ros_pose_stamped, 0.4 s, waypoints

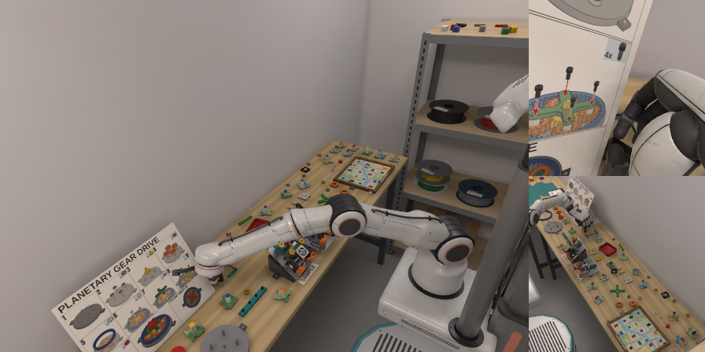R 728 389 34, 8 -7 -99, 70 -70 10, 0, tips 24 50 154, 26 81 156, 9 61 97, -14 57 87, -30 57 78. Base. Camera 3 916 1004, 54 -65 -54, -80 -60 -8
pose: {position: {x: 0.7284, y: 0.3886, z: 0.0335}, orientation: {x: 0.923, y: 0.382, z: 0.022, w: 0.047}}
gripper: {position: 0.0000}
thumb: {thumb_x: 0.0242, thumb_y: 0.0501, thumb_z: 0.1540}
index: {index_x: 0.0263, index_y: 0.0808, index_z: 0.1561}
middle: {middle_x: 0.0093, middle_y: 0.0610, middle_z: 0.0970}
ring: {ring_x: -0.0140, ring_y: 0.0571, ring_z: 0.0870}
little: {little_x: -0.0300, little_y: 0.0569, little_z: 0.0784}
base: {forward: 0.0000, left: 0.0000, turn_left: 0.000}

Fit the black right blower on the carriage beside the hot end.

pose: {position: {x: 0.7283, y: 0.3888, z: 0.0487}, orientation: {x: 0.923, y: 0.382, z: 0.022, w: 0.047}}
thumb: {thumb_x: 0.0252, thumb_y: 0.0557, thumb_z: 0.1518}
index: {index_x: 0.0270, index_y: 0.0758, index_z: 0.1539}
middle: {middle_x: 0.0093, middle_y: 0.0615, middle_z: 0.0913}
ring: {ring_x: -0.0139, ring_y: 0.0586, ring_z: 0.0812}
little: {little_x: -0.0302, little_y: 0.0584, little_z: 0.0740}
